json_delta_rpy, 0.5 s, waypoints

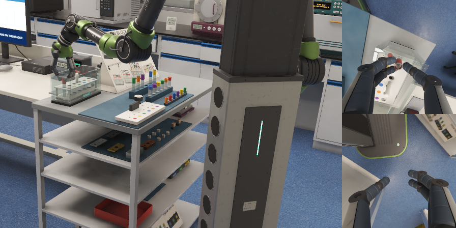R 151 -223 713, 0 0 -100, 100 0 0, 39, tips 0 -29 145, 12 28 147, -12 28 147. L 560 522 975, -3 -3 -100, 46 88 -4, 13, tips 0 16 145, 12 -15 146, -12 -14 146. Base. Camera -1176 649 1435, 89 -32 -33, -31 -95 7

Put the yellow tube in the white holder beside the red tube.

{"right": {"position": {"x": -0.1, "y": 0.2, "z": 0.1}, "thumb": {"thumb_x": 0.0, "thumb_y": 0.2, "thumb_z": 0.4}}, "left": {"position": {"x": 17.8, "y": -51.2, "z": 44.2}, "rotation": {"roll": 0.0, "pitch": -0.1, "yaw": -2.6}, "grip": 0.16, "thumb": {"thumb_x": 0.0, "thumb_y": 3.4, "thumb_z": 0.9}, "index": {"index_x": 0.0, "index_y": -4.8, "index_z": -0.1}, "middle": {"middle_x": 0.0, "middle_y": -5.3, "middle_z": -0.2}}, "base": {"forward": 0.1, "left": 0.0, "turn_left": 0.0}}
